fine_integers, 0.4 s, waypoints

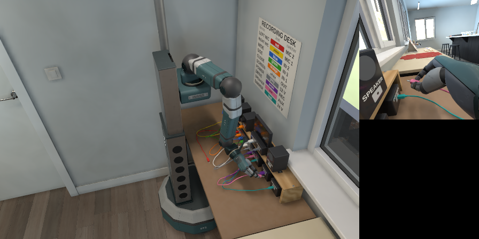R 251 -494 126, 65 -45 -61, -41 -89 22, 1, tips 17 36 124, 16 59 125, 7 45 63. Base. Camera -239 -1339 1219, 11 79 -60, 97 -21 -9
25098,-49359,12571,24881,-4105,11289,63,1713,3620,12442,1572,5854,12549,670,4512,6264,0,0,0

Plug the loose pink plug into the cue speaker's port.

25088,-49361,12565,24889,-4091,11306,0,1816,4391,12202,1706,5019,12327,668,4519,6262,-1798,0,1
